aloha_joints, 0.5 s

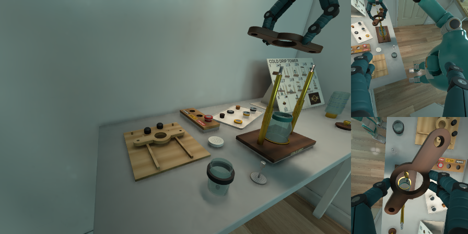R joints 88 68 -47 68 101 -107 -1, 541 -332 1087, -3 25 -97, 90 43 8, 64, tips 0 -41 145, 12 39 147, -12 41 147. L joints 112 55 -29 77 -49 107 -101, 380 85 1381, -16 -67 -72, -98 5 17, 126, tips 0 75 145, 12 -74 147, -12 -74 147. Torso joints 468. Base. Head -9 24. Camera 199 -14 1052, 90 -14 -41, -15 -99 0
[1.954, 0.956, -0.500, 1.343, -0.852, 1.864, -1.755, 1.00, 0.000, 0.075, 0.145, 0.012, -0.074, 0.147, -0.012, -0.074, 0.147, 1.532, 1.182, -0.823, 1.195, 1.756, -1.869, -0.022, 0.50, 0.000, -0.041, 0.145, 0.012, 0.039, 0.147, -0.012, 0.041, 0.147, 0.468, 0.000, 0.000, 0.000, -0.150, 0.419]

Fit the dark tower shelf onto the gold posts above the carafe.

[1.954, 0.956, -0.500, 1.342, -0.852, 1.864, -1.755, 1.00, 0.000, 0.075, 0.145, 0.012, -0.074, 0.147, -0.012, -0.074, 0.147, 1.609, 1.163, -0.941, 1.056, 1.590, -1.874, -0.497, 0.39, 0.000, -0.022, 0.142, 0.012, 0.024, 0.145, -0.012, 0.026, 0.145, 0.468, 0.000, 0.000, 0.000, -0.150, 0.420]
